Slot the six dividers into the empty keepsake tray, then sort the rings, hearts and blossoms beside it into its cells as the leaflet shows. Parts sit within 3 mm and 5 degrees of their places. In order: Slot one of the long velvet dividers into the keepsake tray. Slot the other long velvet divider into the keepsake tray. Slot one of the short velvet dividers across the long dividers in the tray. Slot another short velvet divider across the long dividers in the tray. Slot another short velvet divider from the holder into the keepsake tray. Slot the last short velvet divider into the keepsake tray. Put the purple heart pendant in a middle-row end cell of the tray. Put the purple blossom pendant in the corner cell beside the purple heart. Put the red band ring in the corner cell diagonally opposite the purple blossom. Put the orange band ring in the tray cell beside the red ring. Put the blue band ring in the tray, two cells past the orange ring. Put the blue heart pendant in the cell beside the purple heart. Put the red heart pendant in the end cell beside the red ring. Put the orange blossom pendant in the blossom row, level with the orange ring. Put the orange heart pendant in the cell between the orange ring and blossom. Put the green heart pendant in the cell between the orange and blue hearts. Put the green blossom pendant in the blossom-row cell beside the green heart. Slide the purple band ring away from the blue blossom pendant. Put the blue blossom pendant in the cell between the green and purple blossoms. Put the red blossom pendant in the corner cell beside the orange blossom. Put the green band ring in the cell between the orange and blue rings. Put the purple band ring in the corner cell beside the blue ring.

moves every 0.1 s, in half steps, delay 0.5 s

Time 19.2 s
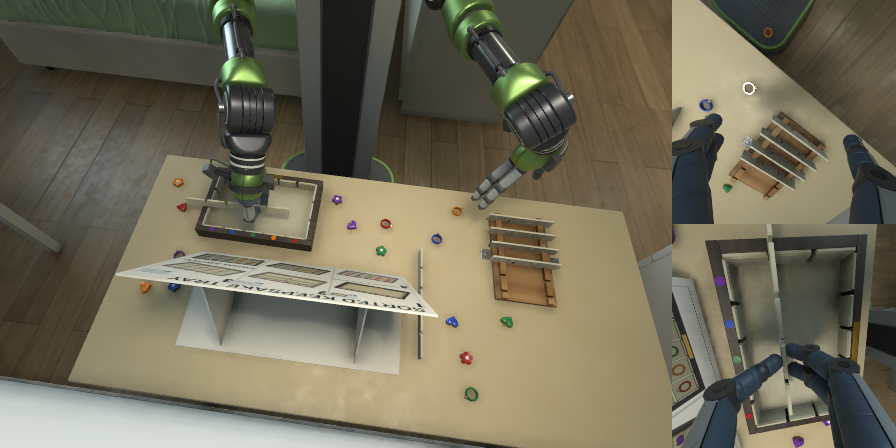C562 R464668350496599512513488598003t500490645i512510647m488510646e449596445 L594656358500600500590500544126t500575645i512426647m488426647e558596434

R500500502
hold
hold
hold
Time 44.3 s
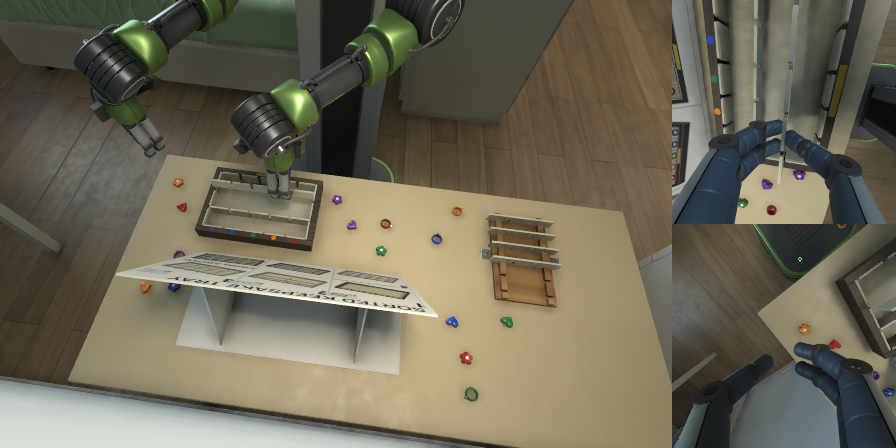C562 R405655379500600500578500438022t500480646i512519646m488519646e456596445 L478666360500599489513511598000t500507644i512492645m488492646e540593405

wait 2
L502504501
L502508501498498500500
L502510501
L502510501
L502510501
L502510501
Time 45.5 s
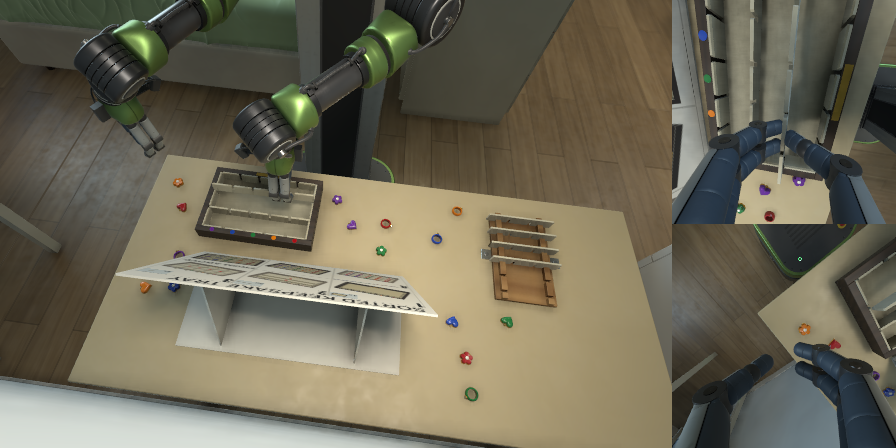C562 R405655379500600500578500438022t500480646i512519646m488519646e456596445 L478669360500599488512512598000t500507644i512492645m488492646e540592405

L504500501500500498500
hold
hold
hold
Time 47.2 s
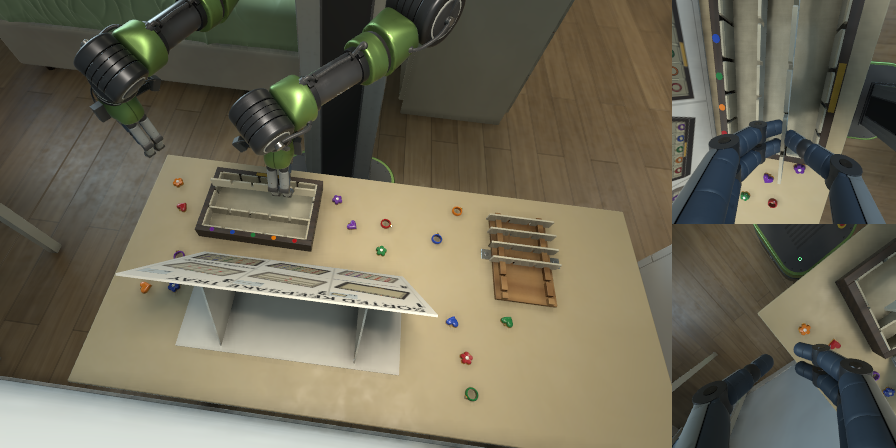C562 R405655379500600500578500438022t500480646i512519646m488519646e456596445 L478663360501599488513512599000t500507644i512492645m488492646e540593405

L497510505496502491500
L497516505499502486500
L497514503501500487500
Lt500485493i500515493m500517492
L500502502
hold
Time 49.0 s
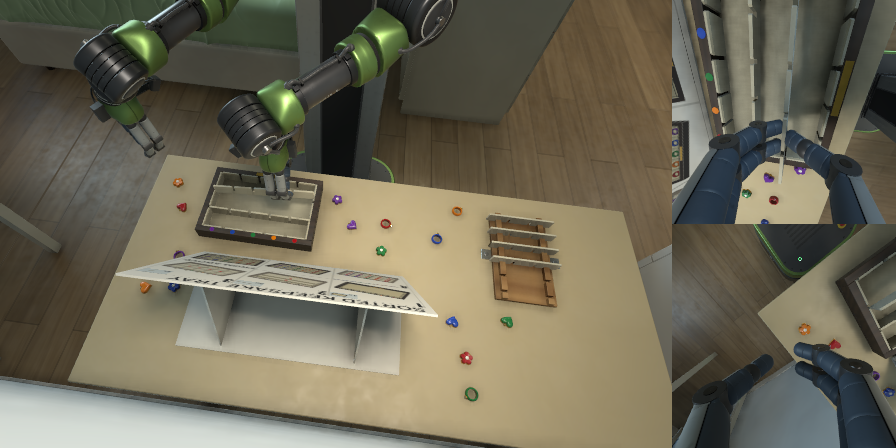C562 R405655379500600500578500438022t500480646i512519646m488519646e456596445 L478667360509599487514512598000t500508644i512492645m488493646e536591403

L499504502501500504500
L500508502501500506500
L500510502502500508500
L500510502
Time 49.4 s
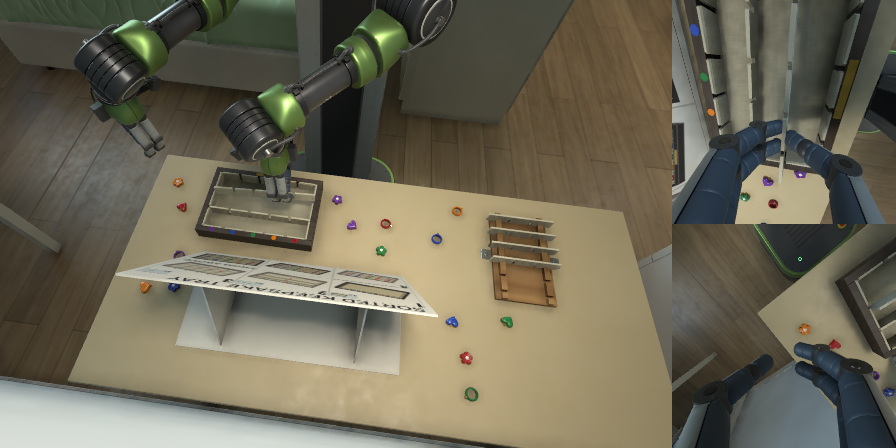C562 R405655379500600500578500438022t500480646i512519646m488519646e456596445 L478669360509599487514512598000t500508644i512492645m488493646e536591403

L500514502501500506500
L500498502500500500500
L500496502500500500500
hold
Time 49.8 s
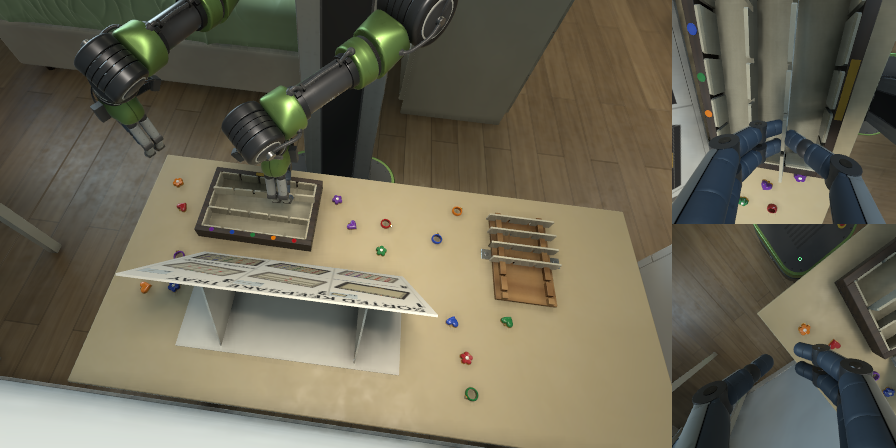C562 R405655379500600500578500438022t500480646i512519646m488519646e456596445 L478670360507599487514512598000t500508644i512492645m488493646e536591403

hold
hold
hold
L502482501499500502500
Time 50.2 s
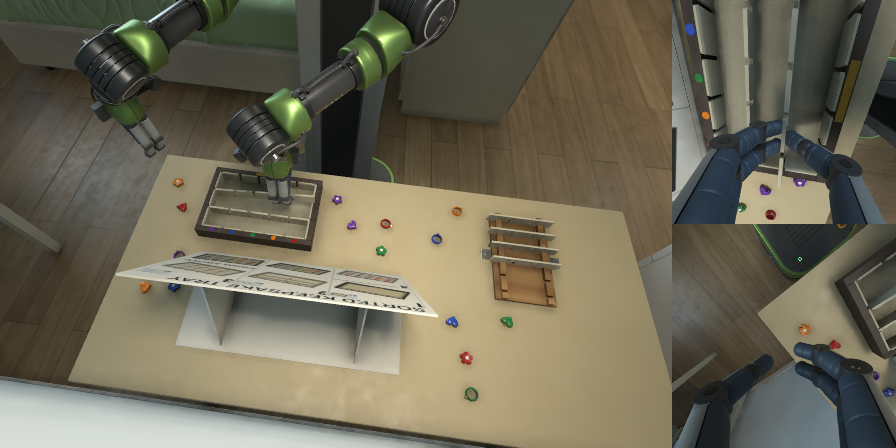C562 R405655379500600500578500438022t500480646i512519646m488519646e456596445 L478671360504599488513511598000t500508644i512492645m488493646e537591403

L504468501499500504500
L504458501497502505500
L505462503495502505500
L505474503
hold
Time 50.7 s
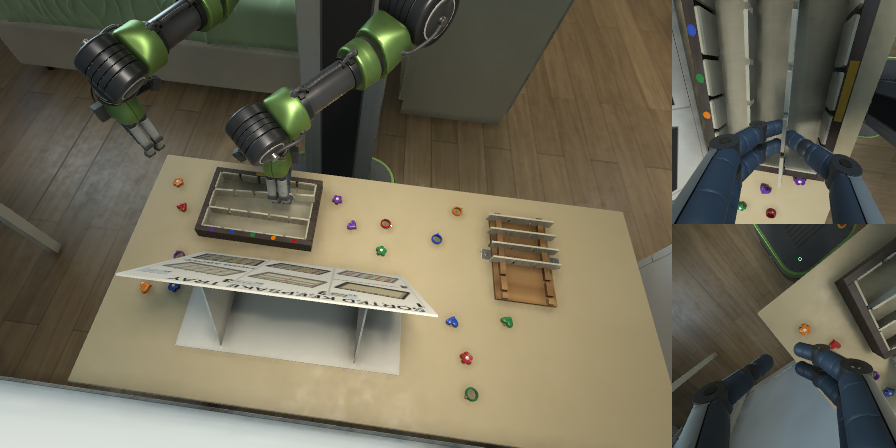C562 R405655379500600500578500438022t500480646i512519646m488519646e456596445 L478670360505599488514511598000t500508644i512492645m488493646e537591403

L502496501
hold
hold
L500500502501498506500
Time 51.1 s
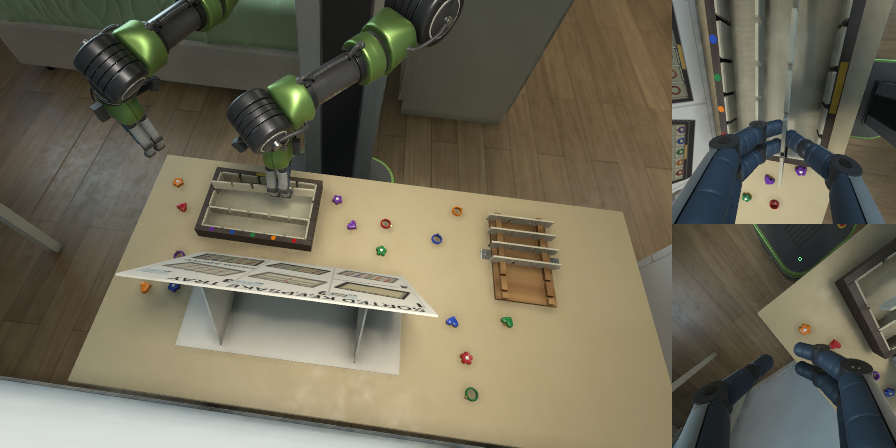C562 R405655379500600500578500438022t500480646i512519646m488519646e456596445 L478664360501599486514514598000t500508644i512492645m488493646e540593405

L501504504504498509500
L503516503505500511500
L500526502505500511500
L500524502
L500514502
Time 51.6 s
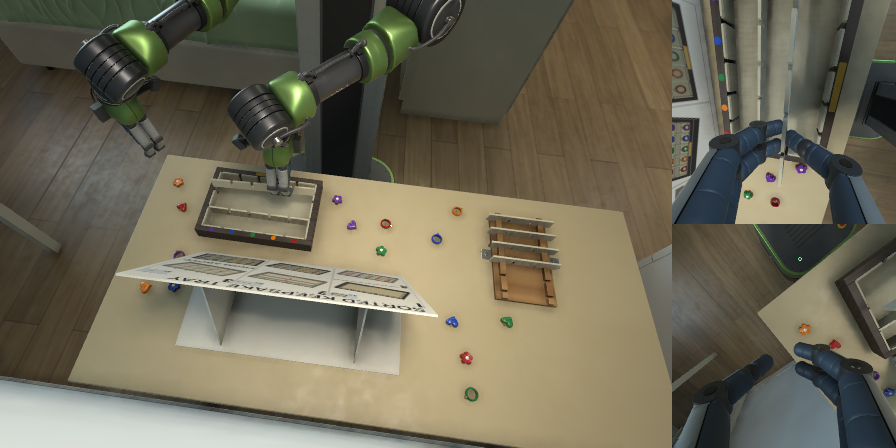C562 R405655379500600500578500438022t500480646i512519646m488519646e456596445 L478663360501599485514514598000t500508644i512492645m488493646e540593406

hold
hold
hold
hold
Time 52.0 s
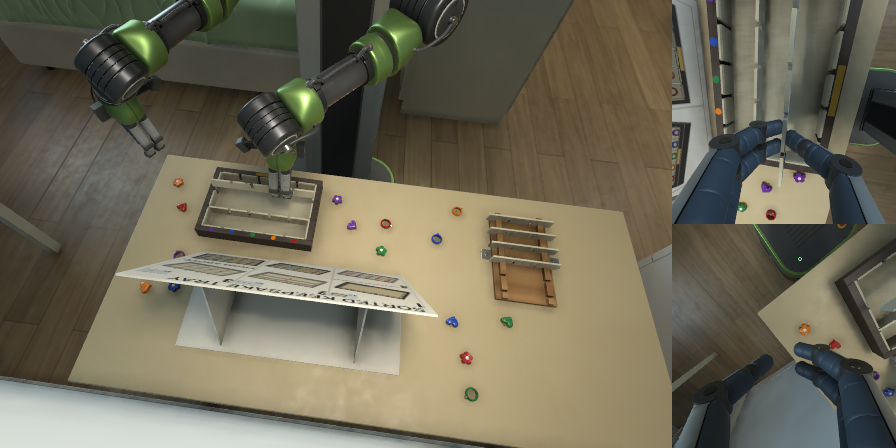C562 R405655379500600500578500438022t500480646i512519646m488519646e456596445 L478666360495599488513512598000t500508644i512492645m488493646e542593406

hold
L500502502
L500506502500502500500
L500508502
L500510502
L500510502
L500510502500500500500
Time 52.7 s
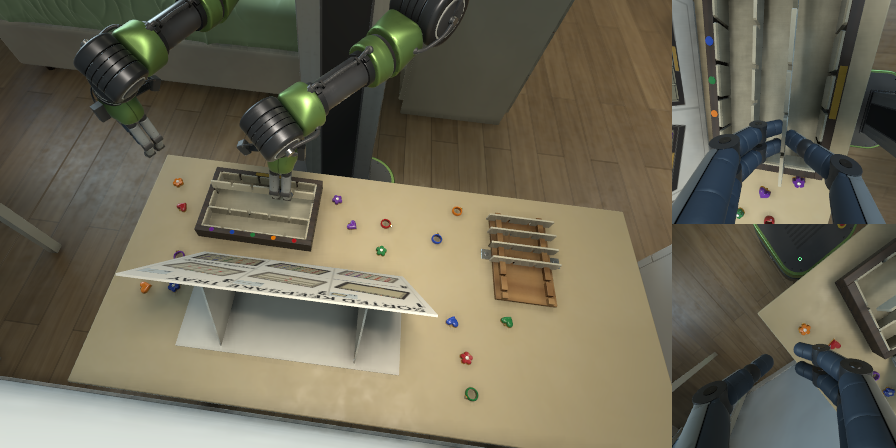C562 R405655379500600500578500438022t500480646i512519646m488519646e456596445 L478667360494599489512512598000t500508644i512492645m488493646e542593406

L502508501
L504506501
L506504501500500498500
L504502501499500496500
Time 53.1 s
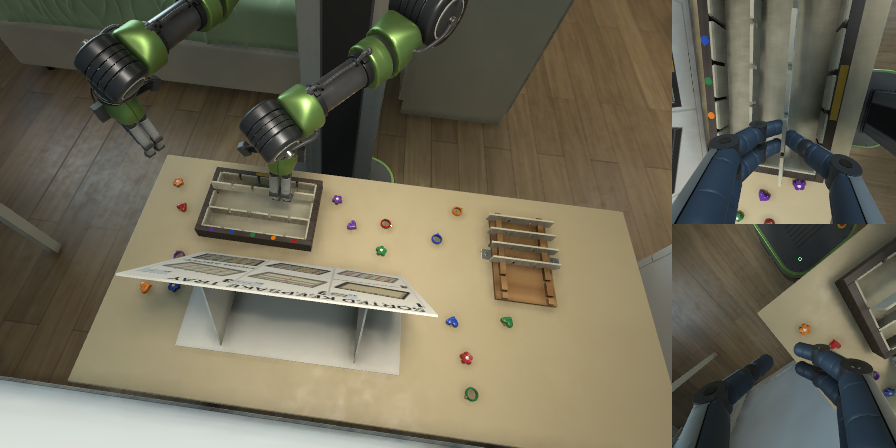C562 R405655379500600500578500438022t500480646i512519646m488519646e456596445 L478669360494599489513512598000t500508644i512492645m488493646e541593406

L505504503501500494500m500517491
L505504503501500494500
L502508501499500494500
L502508501499500496500
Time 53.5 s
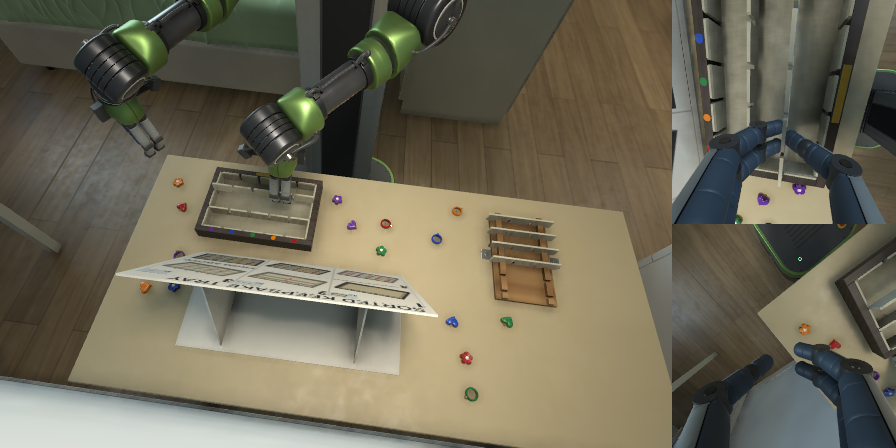C562 R405655379500600500578500438022t500480646i512519646m488519646e456596445 L478670360494599489513512598000t500508644i512492645m488493646e541593405

L502512501499500496500
L502512501
L502514501
L503514503
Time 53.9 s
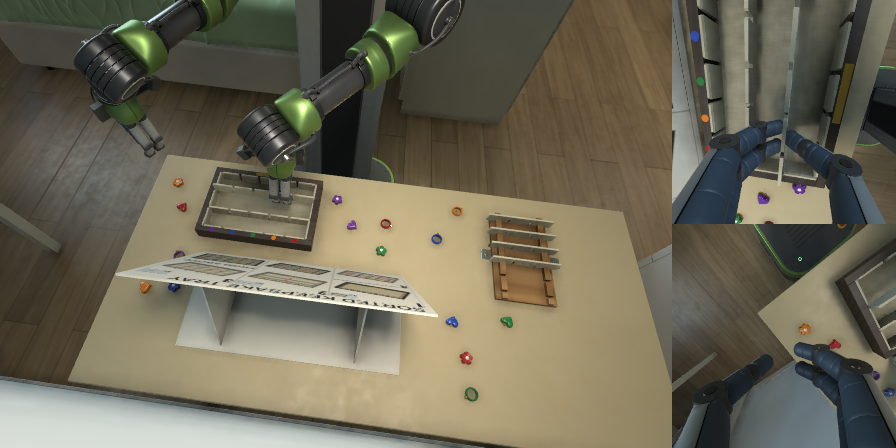C562 R405655379500600500578500438022t500480646i512519646m488519646e456596445 L478671360497599489514511598000t500508644i512492645m488493646e540592404

L503514503
L502512501
L502510501
hold
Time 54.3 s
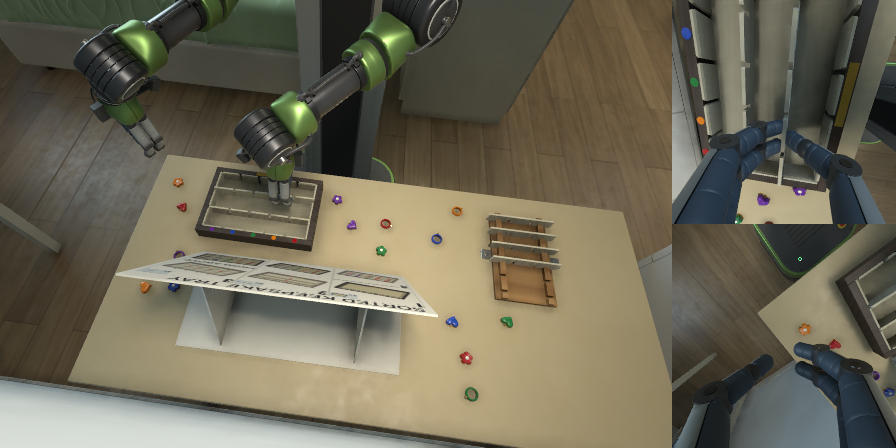C562 R405655379500600500578500438022t500480646i512519646m488519646e456596445 L478673360499599488514512598000t500508644i512492645m488493646e538592404

hold
L502498501
hold
hold
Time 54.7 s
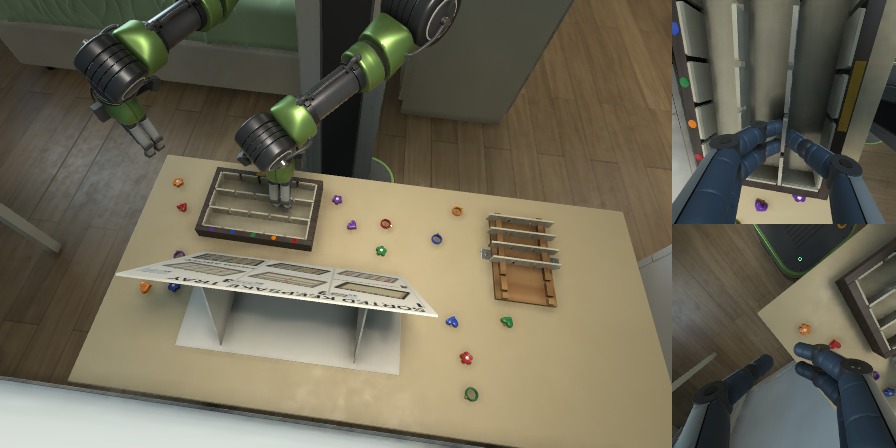C562 R405655379500600500578500438022t500480646i512519646m488519646e456596445 L478676360500599488514511598000t500508644i512492645m488493646e538592403

hold
hold
hold
Lt500492497i500507498m500509496
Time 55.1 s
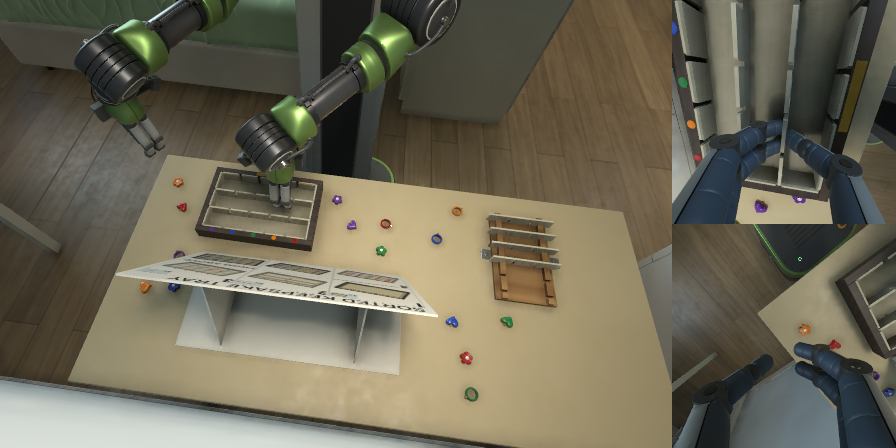C562 R405655379500600500578500438022t500480646i512519646m488519646e456596445 L478676360500599488514512598000t500508644i512492645m488493646e538592403

L500496502t500501500i500501500m500501500
L500484502t500502500i500499500m500499500
L500466502t500503500i500497500m500497500
L502442501499500502500t500503499i500496499m500496499
L501426498497500503500t500508500i500492500m500491500
L500436475497500503500i500492500
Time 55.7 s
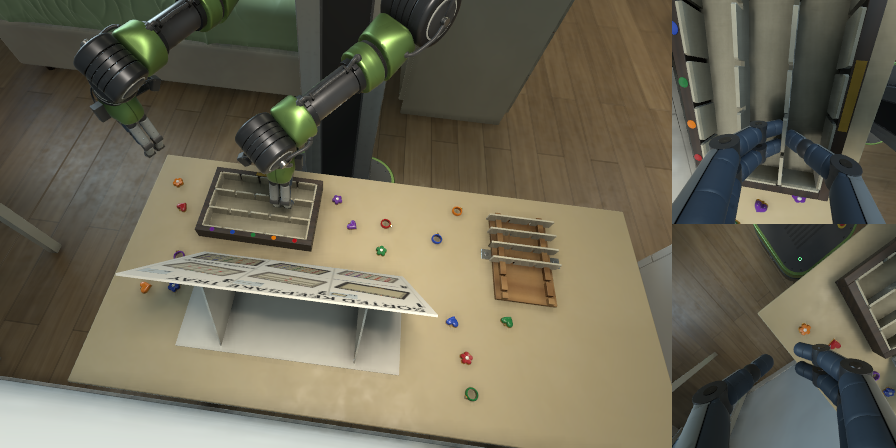C562 R405655379500600500578500438022t500480646i512519646m488519646e456596445 L478676360500599488514512598000t500508644i512492645m488493646e538592403

L497456453497500503500t500507501i500494501m500493501
L496478448
L494490456i500498501
L496498474
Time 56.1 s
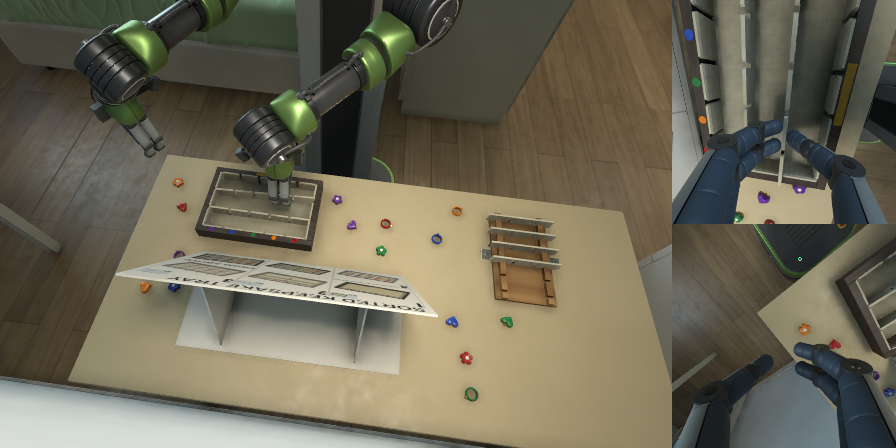C562 R405655379500600501578500438022t500480646i512519646m488519646e456596445 L478671360499599488514512598005t500511645i512490646m488490646e539592404

hold
hold
hold
L502498501
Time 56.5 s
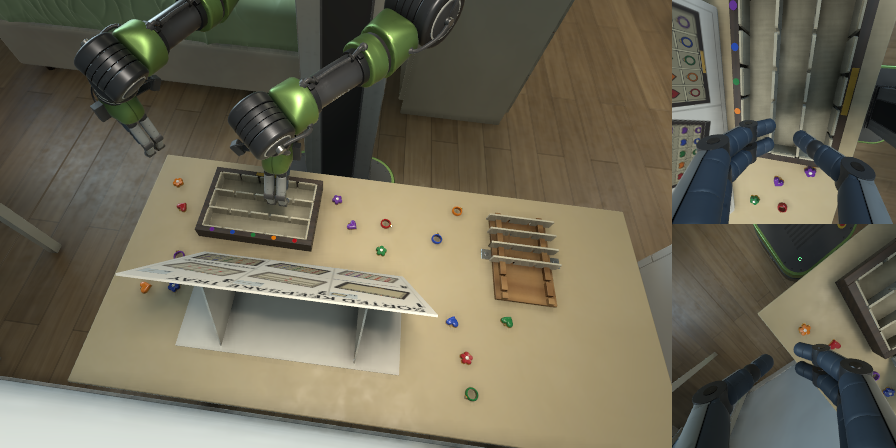C562 R405655379500600500578500438022t500480646i512519646m488519646e456596445 L477662354497599486514514598020t500519645i512482646m488482646e539592402

hold
hold
L523498501500486500500
L546498502500470500500
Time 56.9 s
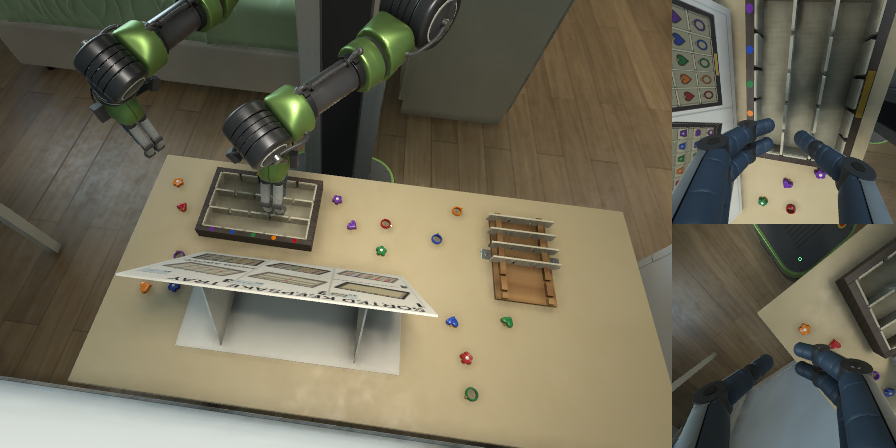C562 R405655379500600500578500438022t500480646i512519646m488519646e456596445 L476661351497599486514514598022t500520645i512481647m488481647e537591400

L581500502500448500500
L605500500500430502500
L629500498500412502500
L642500499500402500500
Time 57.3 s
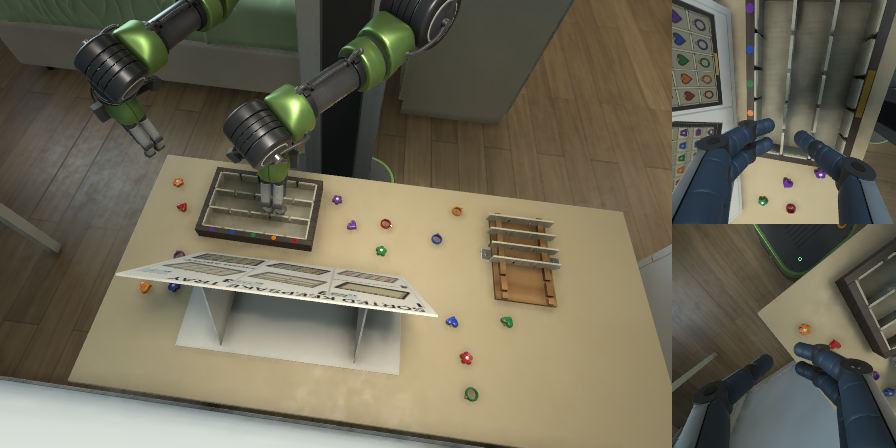C562 R405655379500600501578500438022t500480646i512519646m488519646e456596445 L476661350497599486513514598022t500520645i512481647m488481647e537591400

L647500498502398500500
L649500498502398500500
L651500497500398500500
L649500498500398500500
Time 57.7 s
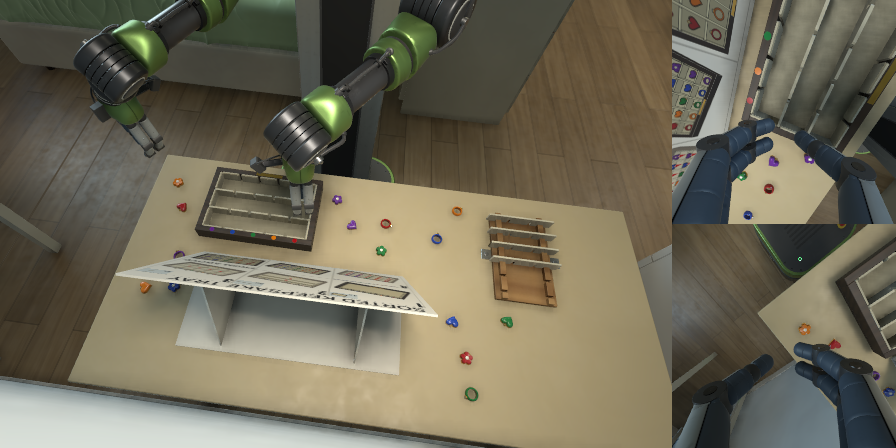C562 R405655379500600500578500438022t500480646i512519646m488519646e456596445 L491661350502599486480514597022t500520645i512481647m488481647e546594406

L651500497500398500500
L651500497500396500500
L651500497500396498500
L651500497500398498500
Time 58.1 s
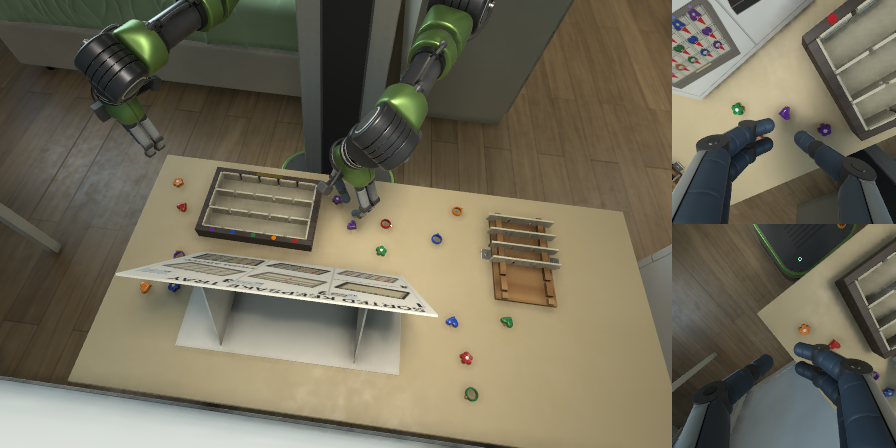C562 R405655379500600500578500438022t500480646i512519646m488519646e456596445 L517661349508599491427512567022t500520645i512481647m488481647e559597419

L651498497500398498500
L651500497500398498500
L653500497500398498500
L653500497499398496500
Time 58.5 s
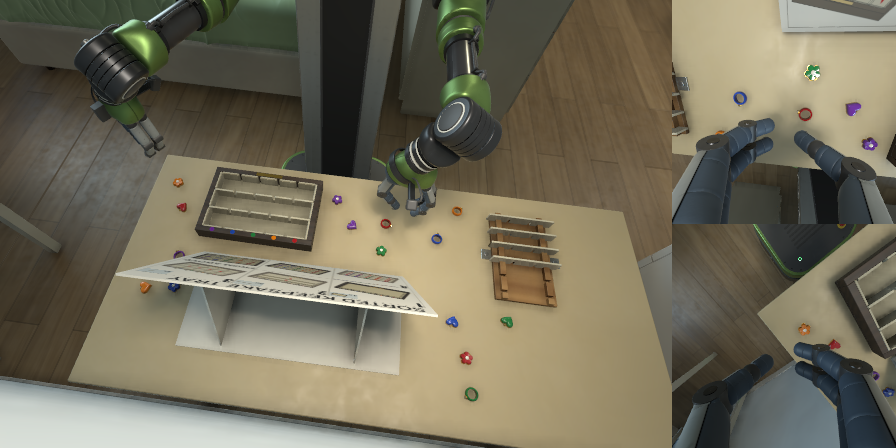C562 R405655379500600500578500438022t500480646i512519646m488519646e456596445 L544661349510599499401510510022t500520645i512481647m488481647e562596432

L655502496499396496500
L651506495499398496500
L637524496500410498500
L615540498500426498500
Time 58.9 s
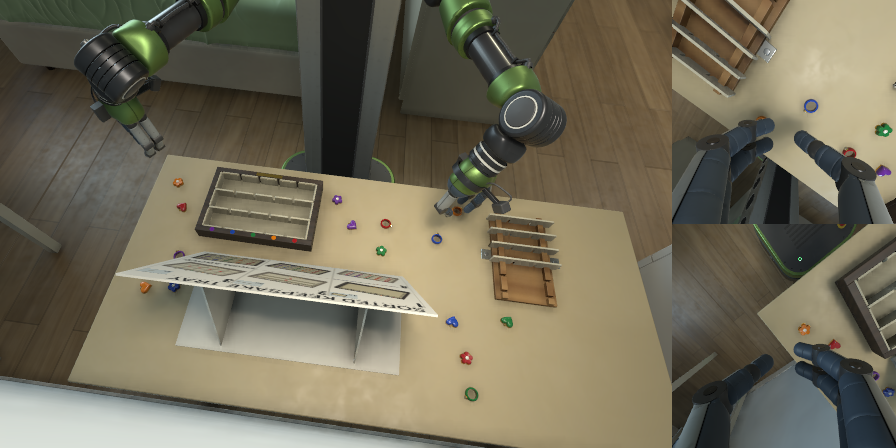C562 R405655379500600500578500438022t500480646i512519646m488519646e456596445 L571661348508599506414510449022t500520645i512481647m488481647e558596436

L574550499499452496500
L539546499499474496500
L512532499
hold
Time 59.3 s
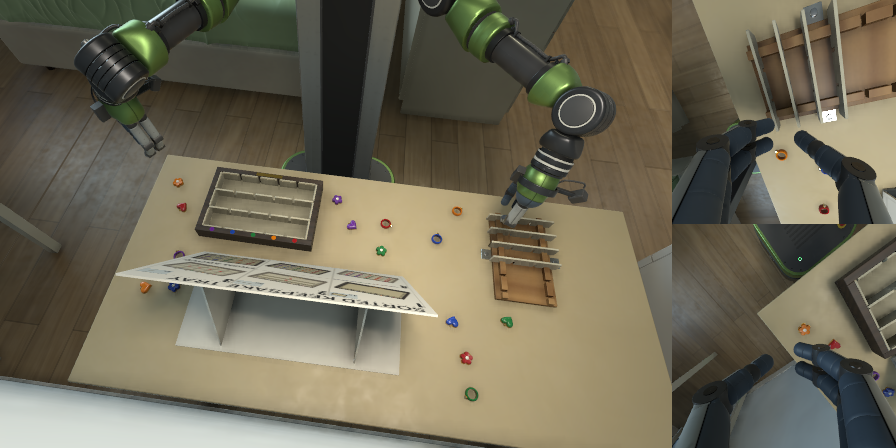C562 R405655379500600500578500438022t500480646i512519646m488519646e456596445 L597662347503599510461510408022t500520645i512481647m488481647e556596431

hold
L500504502
L500504502
Lt500502501
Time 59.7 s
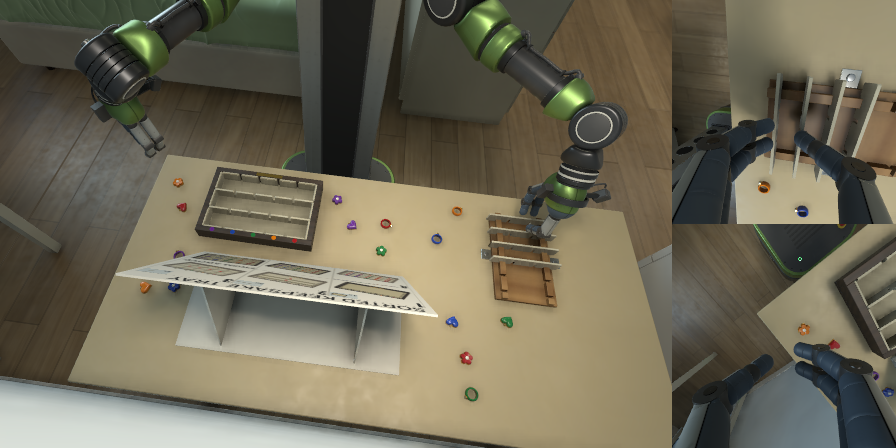C562 R405655379500600501578500438022t500480646i512519646m488519646e456596445 L610670347500600510489510401022t500520645i512481647m488481647e559597426

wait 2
L495504512502502500500t500503502
L491504521502504500500
L488506526
L487508524502504500500
L493504514502504500500t500500499
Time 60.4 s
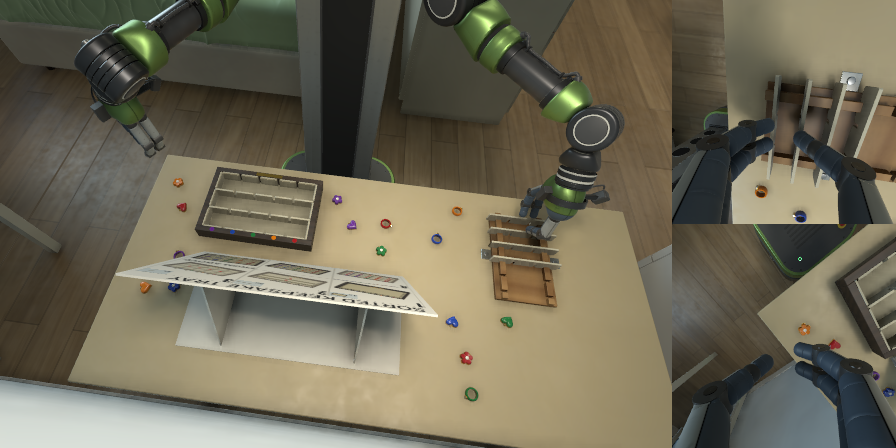C562 R405655379500600500578500438022t500480646i512519646m488519646e456596445 L610671346501600509490509401021t500519645i512481647m488481647e559597425

Lt500499499
hold
Lt500499500
hold
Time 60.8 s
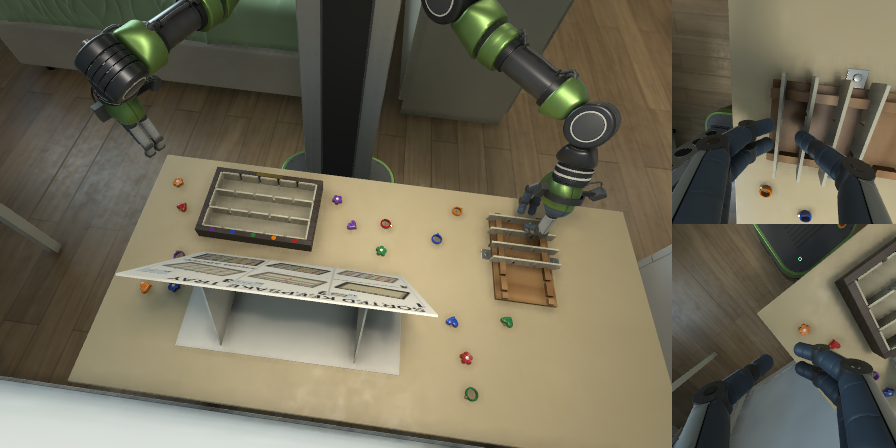C562 R405655379500600500578500438022t500480646i512519646m488519646e456596445 L609671349501600510489510401023t500521646i512481647m488481647e558597427

hold
hold
L500506502t500494500i500505500m500505500
L500512502498498500500
L500516502t500494500i500505500m500505500
